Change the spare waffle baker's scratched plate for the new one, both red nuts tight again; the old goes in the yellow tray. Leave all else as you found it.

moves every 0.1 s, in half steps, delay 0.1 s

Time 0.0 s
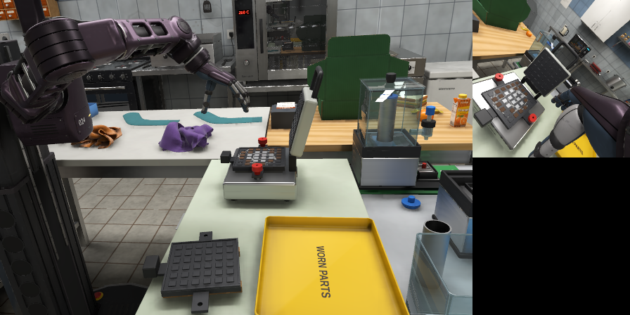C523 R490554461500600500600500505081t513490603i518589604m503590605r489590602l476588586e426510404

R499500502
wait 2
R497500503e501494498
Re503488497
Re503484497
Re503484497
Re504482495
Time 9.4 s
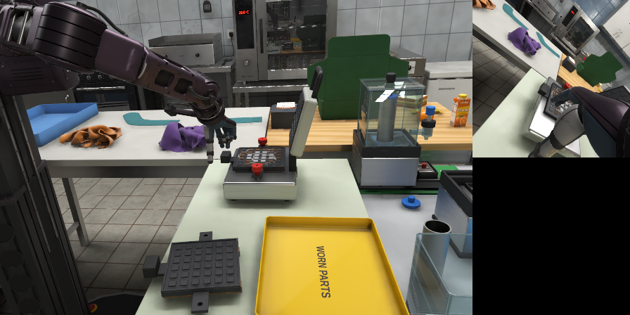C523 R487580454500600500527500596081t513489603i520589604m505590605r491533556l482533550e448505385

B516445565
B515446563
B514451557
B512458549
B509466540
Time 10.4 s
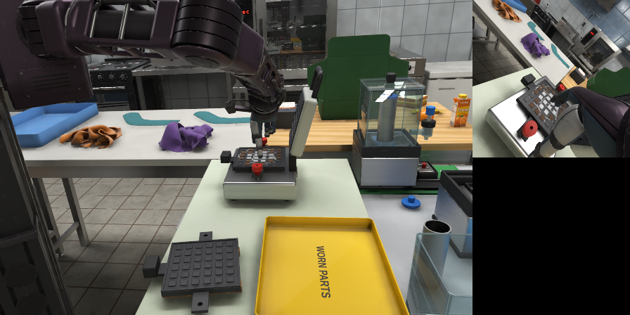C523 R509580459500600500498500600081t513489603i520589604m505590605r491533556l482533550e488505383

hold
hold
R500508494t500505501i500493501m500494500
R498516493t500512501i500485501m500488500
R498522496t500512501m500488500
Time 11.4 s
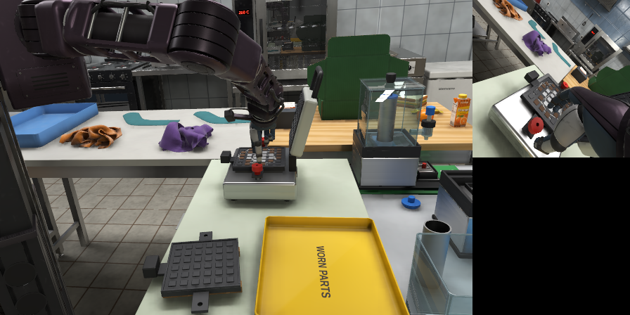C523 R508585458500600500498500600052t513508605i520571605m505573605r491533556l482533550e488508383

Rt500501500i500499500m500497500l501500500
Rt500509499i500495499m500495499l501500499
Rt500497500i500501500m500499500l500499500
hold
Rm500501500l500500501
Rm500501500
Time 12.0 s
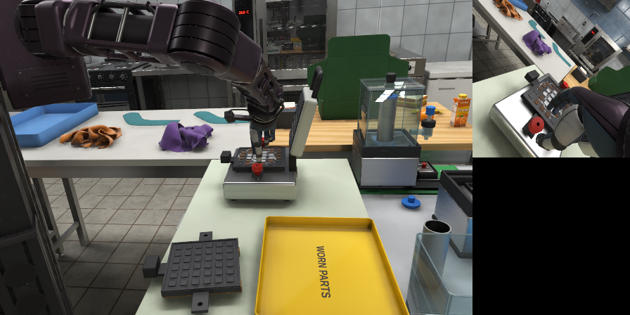C523 R508585458500600500498500600047t513510605i520569605m505569605r492533555l482533550e488508383

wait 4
R495498503
hold
hold
hold
R494514500t500505500i500495500m500495500
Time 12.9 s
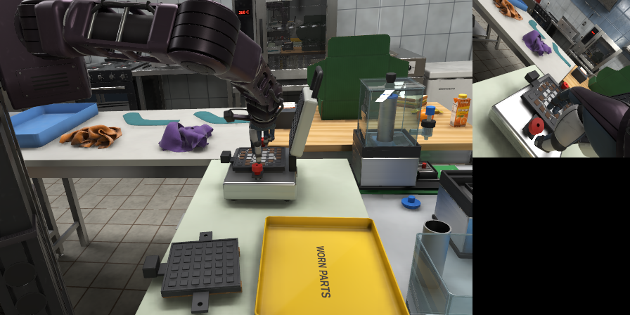C523 R508585458500600500498500600047t513509605i520569605m505569605r492533555l482533550e488508383

R492530501
R492542501t500505500i500495500m500495500r500500501
R499540504t500501500i500499500m500499500
R520526517t500511498i500495499m500495499r500500499l500500499
R536510526t500502500i500498500m500498500r500501500
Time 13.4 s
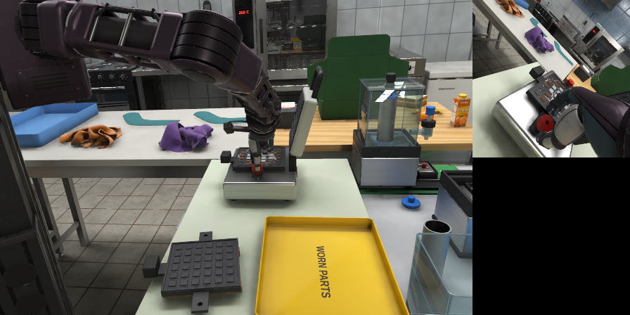C523 R508593459500600500498500600036t513515604i520564605m505564605r492533556l482533550e489512386

R533502499t500510498i500494499m500495499r500501499
R509498465t499499500i500501500m500501500r500500501
R460498455t500498500e482484456
R419498478m500502501
R422498523
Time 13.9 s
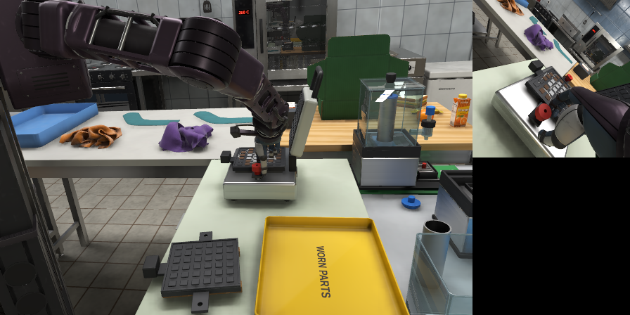C523 R505593456500600500498500600036t513517604i520565605m504567606r492534556l482533550e487511382

R460500550i501495500
R529498549i500499500
R577500524
R571498479
R536498452t489505500
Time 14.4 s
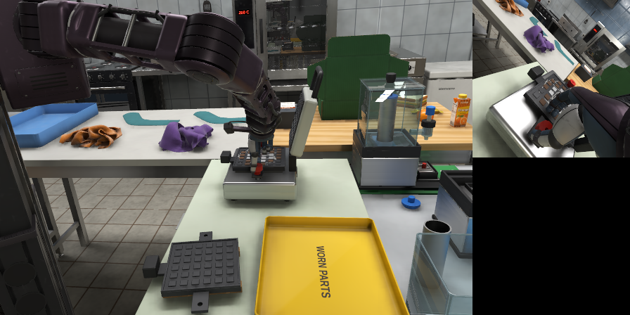C523 R511593461500600500498500600039t518511605i520563605m505563605r492534556l482533550e489514388

R468502454t493506500e482484456
R419498481t498502500e487474465
R421496524e506476505
R458498549t501500500i501495500e518490537
R531498547i500499500
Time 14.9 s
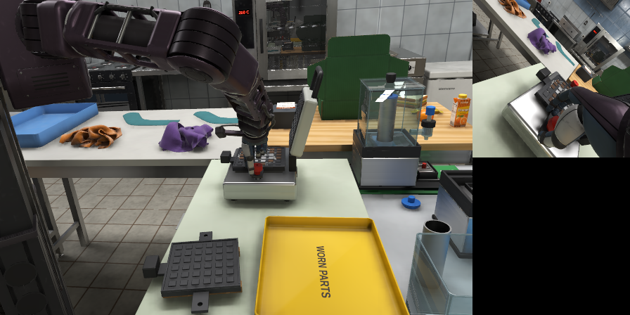C523 R502593461500600500498500600034t512517604i520563605m505563606r492534556l482533550e489510385

R578500522
R571500479
R536498452t492505500
R467500456t494506499
R419498483t498502500
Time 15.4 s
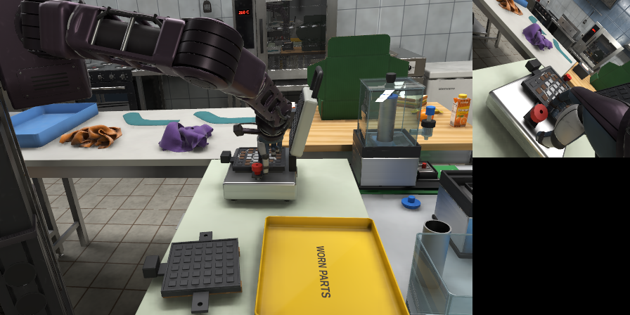C523 R509593455500600500498500600036t513516604i519567606m505563605r492534556l482533550e487513383

R421496524t499500500e506476505
R458498549i501495500e520486538
R531498547i500499500
R578502522
R571500479
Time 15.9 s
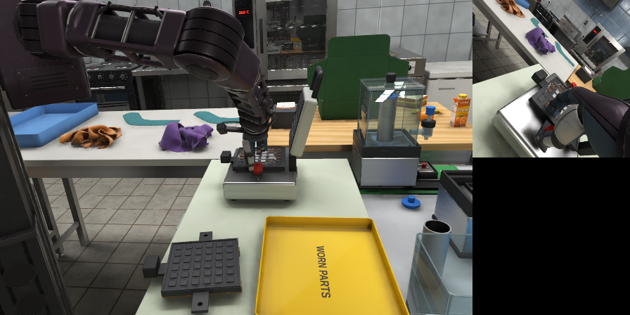C523 R507593462499600499498501600039t523511605i520562605m505563605r492534556l482533550e490512388

R536498452t489505500
R467500456t493506499
R419498481t498502500
R421496524t500501500e506476505
R458498549t501500500i501495499e520486538
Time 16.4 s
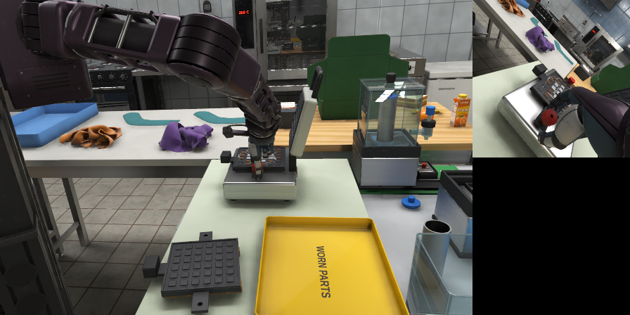C523 R502592458500600500498500600034t512516605i519563605m505564606r492534556l482533550e487511382

R531498547i501499500
R578502522
R574500479
R536498452
R467500456t494506500
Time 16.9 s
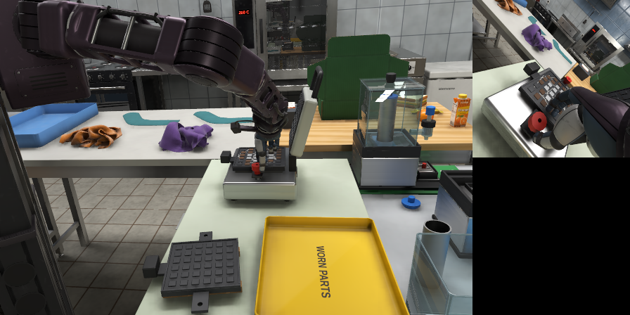C523 R512593456499600500498500600035t513515604i520563605m505563605r492534556l482533550e488514385

R418498482t499502500
R421498524i500498500e506476505
R458498549t501499500
R531498547
R578500522
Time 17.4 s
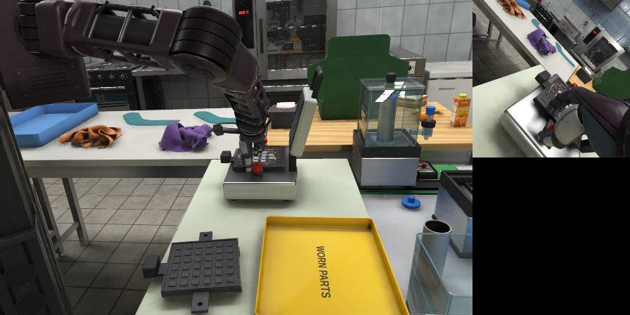C523 R503592462500600500498500600034t513516605i520562605m505563605r492534556l482533550e489511387

R571500479t499500500
R536498452
R468502454t493507499
R419498481t498502500e487474465
R419498523t500501500
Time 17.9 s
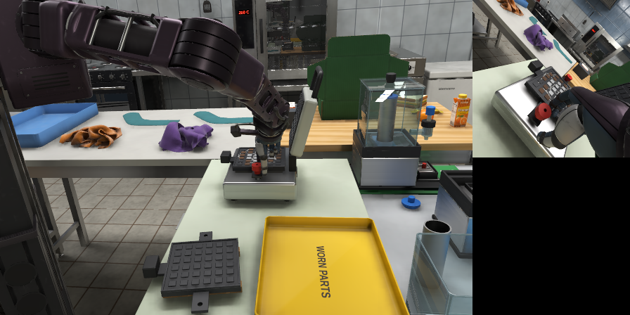C523 R507593455500600500498500600037t512516604i520566606m505565606r492534556l482533550e487512382

R458498549
R531498547
R578500522
R572500480
R538498453t492504500
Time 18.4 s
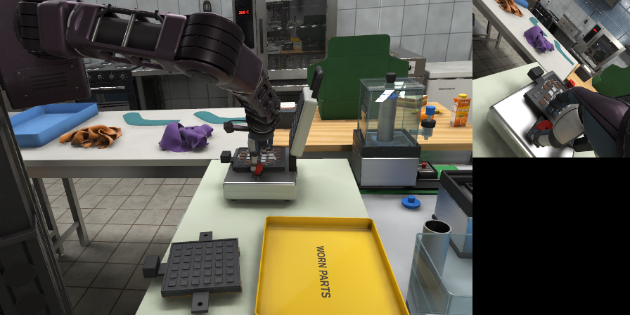C523 R511592461500600500498500600039t517511605i520562606m505563605r492534556l482533550e489514387

R467500456t494506499
R419498481t498502500e487474465
R419496523
R451498548
R485498548t500499500
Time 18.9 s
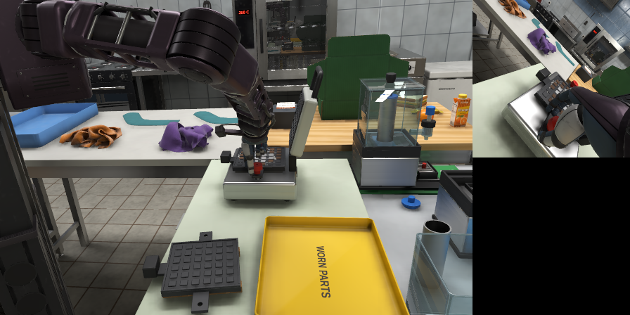C523 R501592459500600500498500600034t512517605i520563606m505563606r492534556l482533550e488510384

hold
hold
R497498500
hold
hold
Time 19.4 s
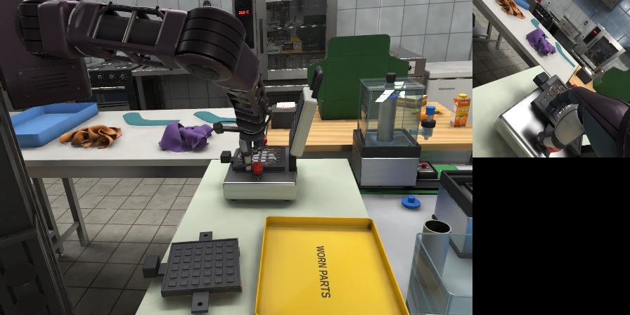C523 R501592462500600500498500600034t512516605i520562606m505563605r492534556l482533550e489510387

R543500502
R581500498
R575498475
R538498453t492504500
R467502456t494506499
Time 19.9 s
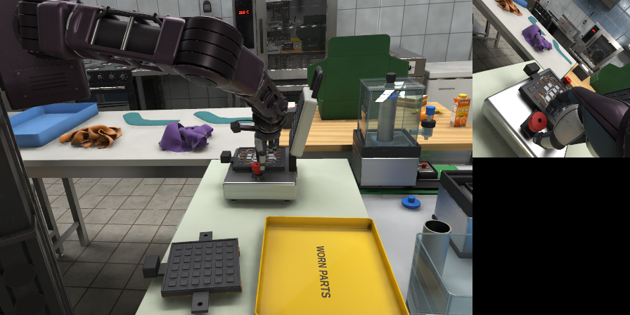C523 R512592456499600500498500600035t514515605i520562606m505563605r492534556l482533550e488514385

R419500481t498502500
R422496523t499501500e506476505
R458498549
R531498547
R578502522
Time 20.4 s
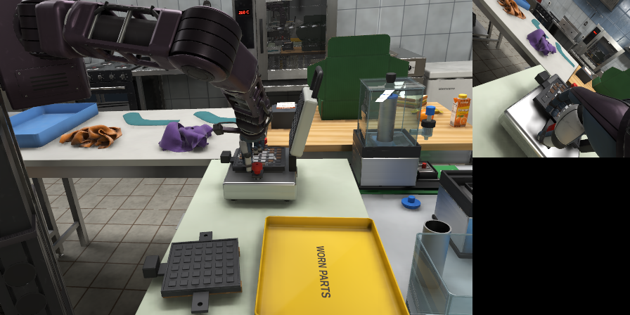C523 R503592462500600500498500600034t513516605i520563606m505563605r492534556l482533550e489511387

R572500480
R536498452t492504500
R467500456t494506499
R419498481t498502500
R421496524t499501500e506476505
